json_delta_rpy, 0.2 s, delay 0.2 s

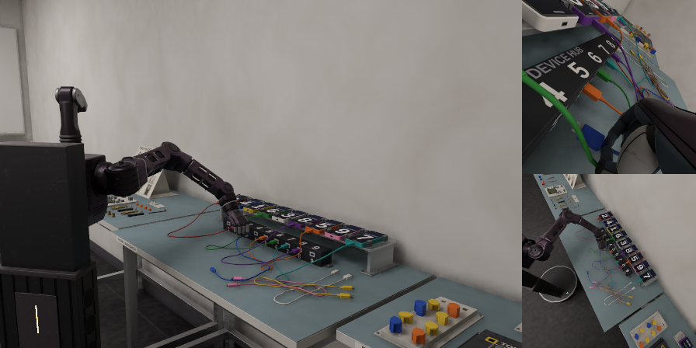R 418 -478 30, 6 -7 -100, -71 -71 0, 0, tips 15 31 90, 16 43 91, 6 37 53, -9 36 47, -18 35 43. Base. Camera -1203 -826 569, 97 17 -17, 17 -99 1

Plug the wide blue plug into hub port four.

{"arm": {"position": {"x": 0.6, "y": -0.3, "z": -0.1}}}
